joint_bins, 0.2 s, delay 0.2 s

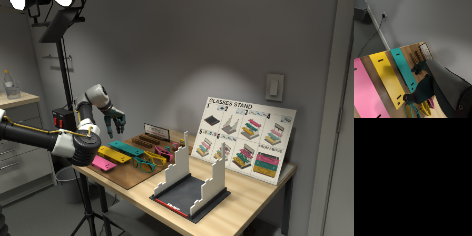R joints 17 60 105 40 -90 28, 451 -534 135, -18 -10 -98, 91 -39 -13, 68, tips 15 5 125, 23 89 126, 6 89 125, -10 40 66, -22 39 59. Torso joints 314. Base. Camera -747 -701 582, 94 -10 -31, -12 -99 -5

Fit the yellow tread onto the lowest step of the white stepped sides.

117 119 135 106 130 165 184 128 128 128 128 128 128 128 128 128 128 128 128 128 128 128 128 128 128 128
